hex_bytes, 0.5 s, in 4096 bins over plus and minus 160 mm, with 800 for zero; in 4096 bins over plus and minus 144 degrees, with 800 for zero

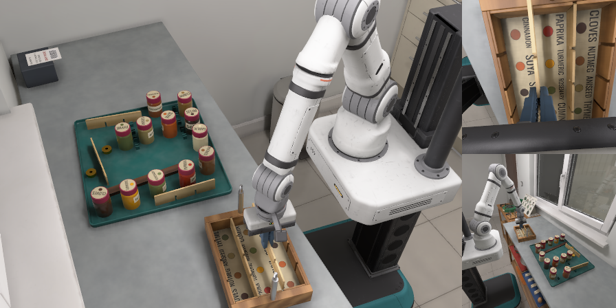R 92 992 676, 0 100 0, -96 0 -27, 3. Base. Camera 1071, 0 71 70, 100 0 0

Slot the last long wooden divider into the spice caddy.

7FD7FE988800800800FF2800800800
